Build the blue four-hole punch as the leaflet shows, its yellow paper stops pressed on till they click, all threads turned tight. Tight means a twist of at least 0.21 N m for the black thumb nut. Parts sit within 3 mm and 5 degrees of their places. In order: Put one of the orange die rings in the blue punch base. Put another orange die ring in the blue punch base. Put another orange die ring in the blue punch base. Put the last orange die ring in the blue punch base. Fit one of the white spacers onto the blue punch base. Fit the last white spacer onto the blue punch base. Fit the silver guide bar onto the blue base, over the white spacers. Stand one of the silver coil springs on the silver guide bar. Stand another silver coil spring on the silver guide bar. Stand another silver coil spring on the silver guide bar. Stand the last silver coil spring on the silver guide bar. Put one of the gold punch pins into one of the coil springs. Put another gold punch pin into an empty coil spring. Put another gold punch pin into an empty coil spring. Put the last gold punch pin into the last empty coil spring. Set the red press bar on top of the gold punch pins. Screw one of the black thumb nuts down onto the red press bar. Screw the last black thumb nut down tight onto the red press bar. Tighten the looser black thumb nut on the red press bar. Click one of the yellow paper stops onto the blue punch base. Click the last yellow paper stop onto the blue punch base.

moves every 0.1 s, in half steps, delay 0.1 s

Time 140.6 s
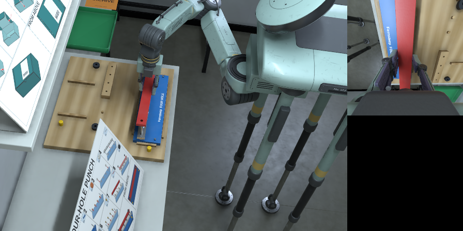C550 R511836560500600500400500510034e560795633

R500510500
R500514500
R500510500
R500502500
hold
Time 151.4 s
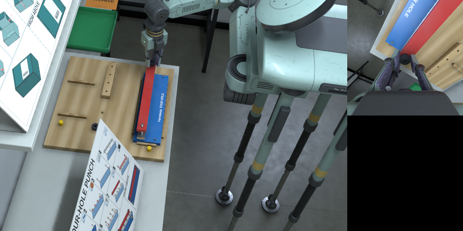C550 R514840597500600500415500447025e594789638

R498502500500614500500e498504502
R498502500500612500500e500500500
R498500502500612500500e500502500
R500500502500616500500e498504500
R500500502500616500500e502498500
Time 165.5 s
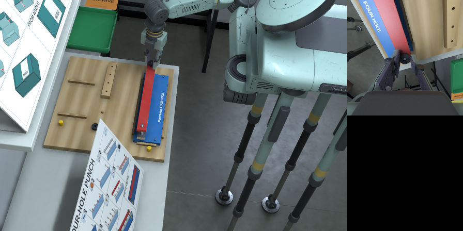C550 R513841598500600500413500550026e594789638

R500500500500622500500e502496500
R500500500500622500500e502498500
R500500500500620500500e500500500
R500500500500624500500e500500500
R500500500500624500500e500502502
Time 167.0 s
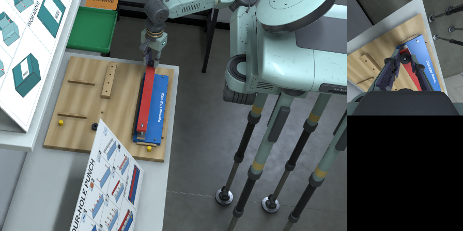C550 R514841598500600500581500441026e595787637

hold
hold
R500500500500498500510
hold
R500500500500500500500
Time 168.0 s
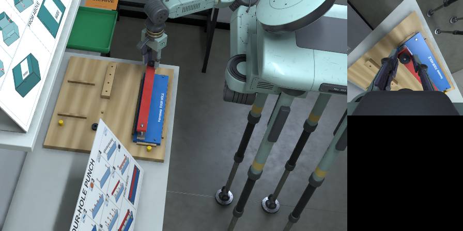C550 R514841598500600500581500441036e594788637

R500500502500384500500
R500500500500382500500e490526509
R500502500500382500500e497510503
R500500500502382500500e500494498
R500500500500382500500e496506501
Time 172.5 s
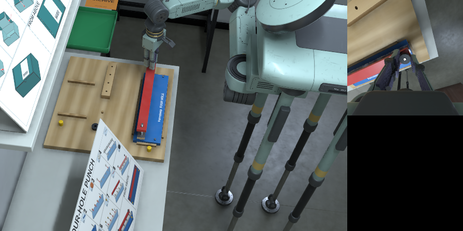C550 R514841598500600500560500580026e594789638

R500500500500616500500e500500500
R500500500500618500500e500498500
R500500500500616500500e498506502
R500500500500618500500
R500500500500618500500e503490495
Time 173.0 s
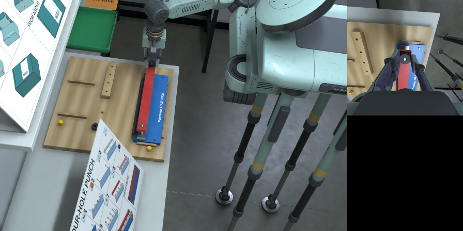C550 R514841598500600500600500498026e594789638

R500500500500610500500e503488495
R500500500500570500500
hold
hold
hold
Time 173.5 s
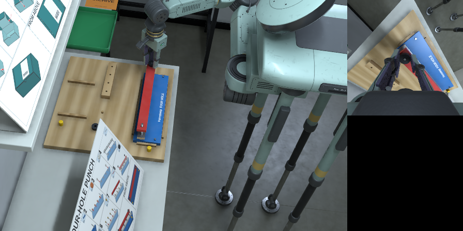C550 R514841598500600500573500431026e595787637

R500500500502500500510
R500500500502500500509
R500500500500500500500
hold
hold
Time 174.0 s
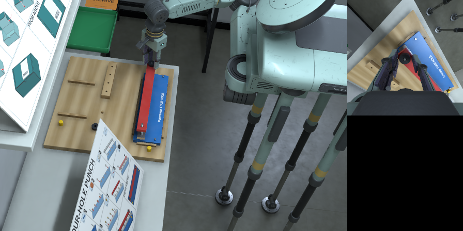C550 R514841598500600500573500431035e595786637

hold
R497480495
R488464484500498500506e477498499
R468466456500490500500e442496497
R449482429500480500500
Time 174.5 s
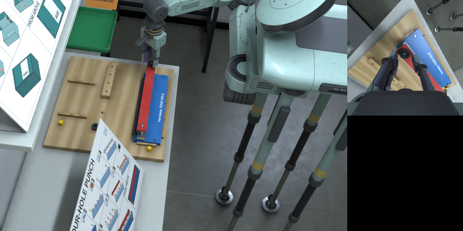C550 R512836595500600500573500432036e593786636

R438490416500466500500
R442496417500456500500
R446500424500452500500
R450502433500452500500
R452500433498450500500e422506473
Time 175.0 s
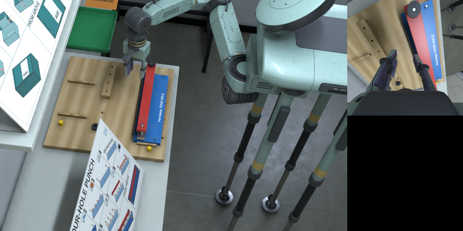C550 R497834575501600500592499461041e569785632

R452500435498450502500
R452500433500452502500
R452502431500452502500
R452504431500450500500
R452506435498452500500
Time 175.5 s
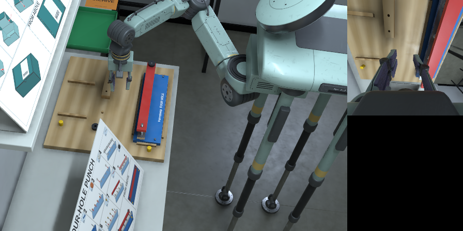C550 R485835557500600500600500505041e548787623

R452508435498452500500e436512453
R452512433500452502500
R449520429500452502500
R446532424498454502500
R453556437498468500500
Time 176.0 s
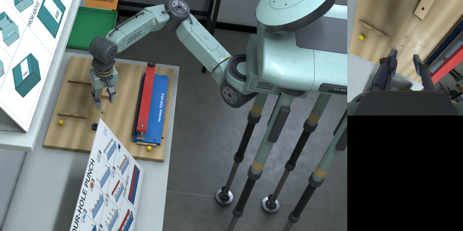C550 R472838539501600500588499547041e529791610

R467570454500480502500e461532466
R483562477500490502500e483524487
R494540493
R500518500
R502504502
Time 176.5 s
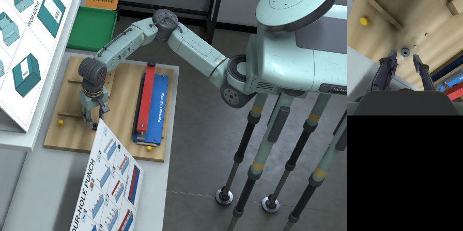C550 R466852531500600500581499559041e520799602

hold
hold
R498522502
R500544502
R500546502
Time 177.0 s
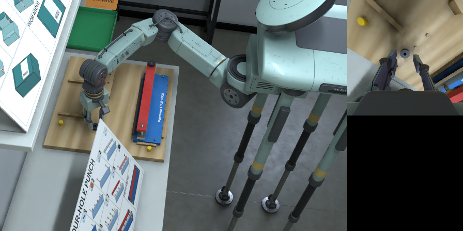C550 R466855531500600500581500559041e521800603

R500532502
R500516500
R500506500
hold
R500500500500500500480
R500500500
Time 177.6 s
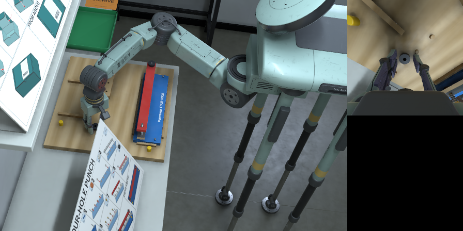C550 R466861532500600500581500559041e520804604

hold
hold
hold
R500502500
hold
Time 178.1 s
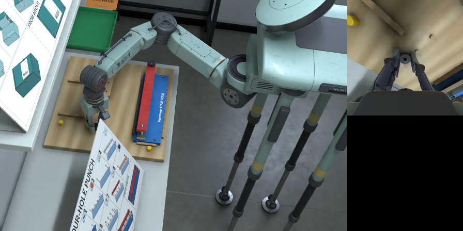C550 R466861532500600500581500559026e520804604

R500502500500500500492
hold
hold
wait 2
R500470500500492500500e504482499
R502438500500476500500e505470497
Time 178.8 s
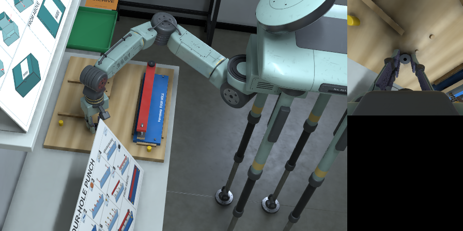C550 R466860532500600500581500559026e520804604

R506424499500442500500e505472495
R508432498500410500500e501486494
R510444498500392500500e499492494
R512454497500386500500e497500497
R514464497502386500500e495508497
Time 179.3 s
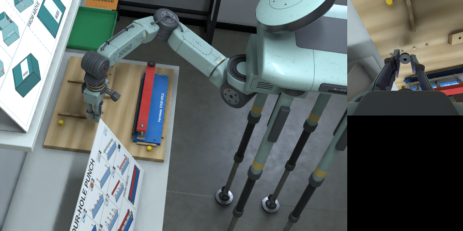C550 R468843531500600500526500597026e521799603

R516466496502386500500e502490498
R519470494500388500500e508474498
R523470495500390500500e507486503
R527474494500390500500e507488503
R529478493500386498500e507486503
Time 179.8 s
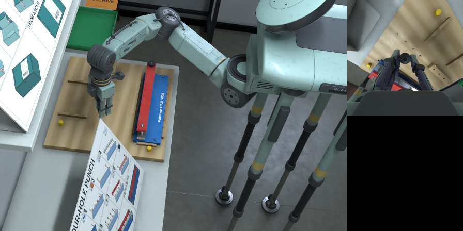C550 R473835530499600500431500572026e522797603

R531482493500388498500e502496502
R533484492500386500500e507490505
R535490492500386500500e508492506
R537492492500386500500e503500505
R537496492500386500500e506498507
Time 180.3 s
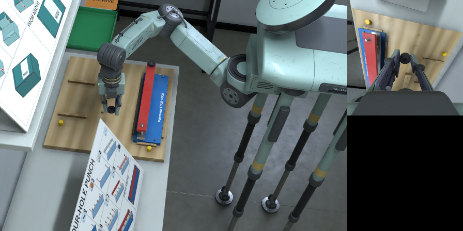C550 R482831528500600500402500478026e524794604

R535498492500390500500e505498505
R537498492500388500500e510490506
R537500492500390500500e501506504
R537500492500388500500e505496505
R537502490502388498500e500502502
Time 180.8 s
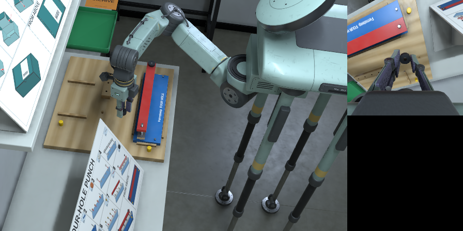C550 R491830526499600500467500406026e525794606

R543502490502388498500e505494503
R551504489500390498500e501506504
R559510487500406500500e499512506
R562518486500428500500e506500507
R543526490500458498500e510492508
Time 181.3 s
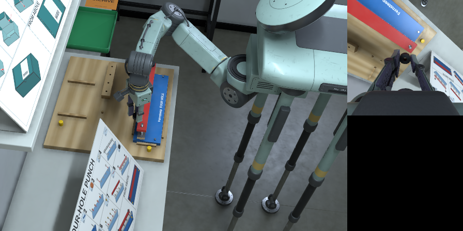C550 R504832523499600500556500417026e526795607

R516526496e506500507
R500518500e501506504
R498508500500500500500
hold
hold
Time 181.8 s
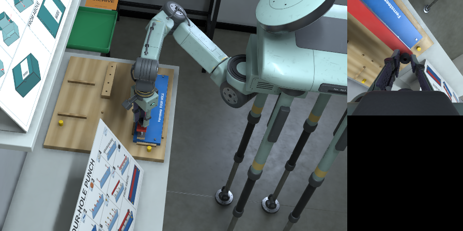C550 R508836522500600500565500424026e527794608

R500508500
R500514500
R500512500
hold
hold
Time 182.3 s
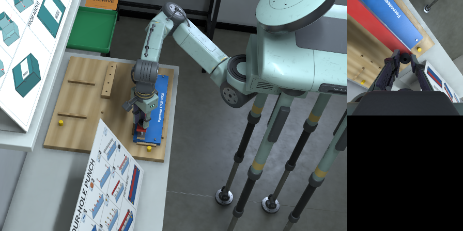C550 R508838522500600500565500424026e526795608

hold
R500506500
R500512500
R500510500
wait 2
R500504500500548500500e511478502
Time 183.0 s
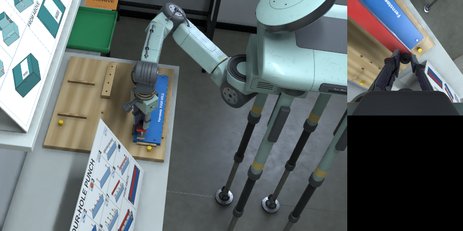C550 R508839522500600500565500424026e526796609

R500504500500596500500e523454503
R500504500500618500504e521458503
R500504500500620500500e513478503
R500504500500624500500e500502502
R500504500500624500500e500502502
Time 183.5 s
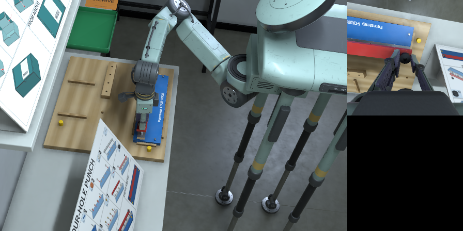C550 R508840522500600500507500400025e530789609

R500504500500624500500e500500500
R500502500500622500500e500500500
R500502500500622500500e502498502
R500502500500622500500e500502502
R500502500500622500500e500502502
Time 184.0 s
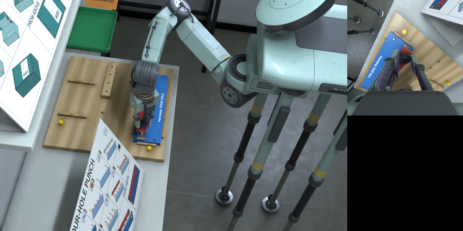C550 R508840522500600500409500458025e530789609

R500502500500622500500e502496502
R500502500500620500500e498504502
R500502500500622500500e500500502
R500502500500622500500e502498502
R500502500500620500500e498506500
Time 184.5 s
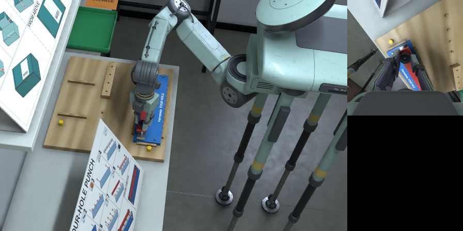C550 R508840522500600500421500562025e530789609

R500502500500620500500e500500500
R500502500500620500500e500500500
R500502500500620500500e498506502
R500500500500620500500e502498500
R500500500500620500500e500498498
